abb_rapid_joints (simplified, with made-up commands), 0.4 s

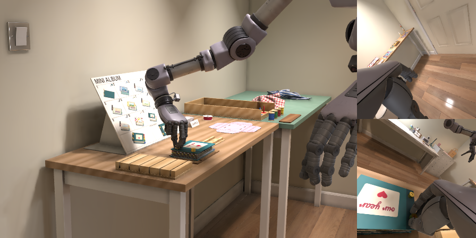R joints 22 32 44 65 -94 -125, 372 -471 52, 0 5 -100, -12 99 5, 8, tips 14 32 125, 21 55 125, 5 55 125, -12 43 56, -28 40 51. L joints 22 23 85 23 -71 -2, 593 425 239, 0 0 -100, -100 0 0, 96, tips 15 12 123, 26 -105 124, 5 -106 125, -16 -106 122, -40 -102 103. Torso joints 770. Base. Camera 1124 891 439, -47 -86 -19, -88 48 1
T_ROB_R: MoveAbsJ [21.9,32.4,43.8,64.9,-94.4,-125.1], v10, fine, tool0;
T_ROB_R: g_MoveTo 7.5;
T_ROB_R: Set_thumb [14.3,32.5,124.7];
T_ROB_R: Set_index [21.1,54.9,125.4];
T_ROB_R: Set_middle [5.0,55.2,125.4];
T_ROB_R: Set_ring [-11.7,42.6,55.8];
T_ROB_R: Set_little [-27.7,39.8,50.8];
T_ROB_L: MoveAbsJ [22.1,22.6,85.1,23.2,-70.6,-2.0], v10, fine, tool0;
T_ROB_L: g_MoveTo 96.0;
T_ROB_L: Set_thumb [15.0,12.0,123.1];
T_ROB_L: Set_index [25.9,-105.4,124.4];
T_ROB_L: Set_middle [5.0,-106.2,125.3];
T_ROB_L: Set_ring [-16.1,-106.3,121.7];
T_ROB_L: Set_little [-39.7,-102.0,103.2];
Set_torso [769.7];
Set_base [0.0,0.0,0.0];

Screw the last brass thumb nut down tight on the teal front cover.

T_ROB_R: MoveAbsJ [7.8,37.5,60.4,79.3,-78.2,-101.2], v200, fine, tool0;
T_ROB_R: g_MoveTo 0.0;
T_ROB_R: Set_thumb [16.3,42.7,122.1];
T_ROB_R: Set_index [21.1,49.0,123.4];
T_ROB_R: Set_middle [5.0,50.5,124.0];
T_ROB_R: Set_ring [-11.6,42.6,55.7];
T_ROB_R: Set_little [-27.3,39.1,51.3];
T_ROB_L: MoveAbsJ [22.0,22.7,85.1,23.3,-70.6,-2.0], v10, fine, tool0;
Set_base [0.0,-0.3,0.0];
